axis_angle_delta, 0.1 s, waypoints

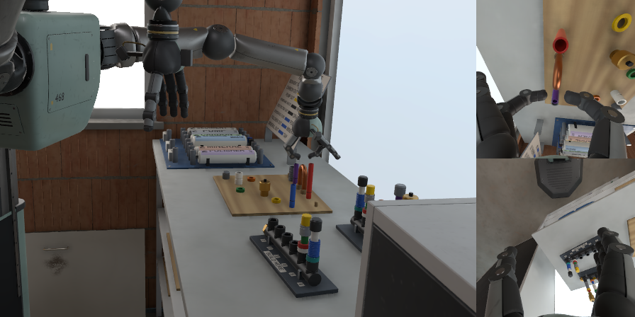R 361 -65 360, 0 0 -100, 0 100 0, 126, tips 0 -75 145, 23 74 147, 0 74 147, -23 74 147. L 598 612 118, -2 19 -98, -92 -38 -5, 24, tips 0 22 129, 23 -103 129, 0 -20 130, -23 -103 129. Base. Camera 711 -1074 573, -18 95 -27, 98 20 4

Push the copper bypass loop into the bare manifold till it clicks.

right position: 0.0 -0.1 0.0; rotation: 0.72 -0.70 -0.02 0.1
left position: 0.0 0.0 -0.4; rotation: -0.22 -0.08 -0.97 0.4; gripper: 2.4; thumb: 0.0 0.0 0.1; index: 0.0 0.0 -0.1; middle: 0.0 0.0 0.0; ring: 0.0 0.0 0.0
base: 0.0 0.0 0.0
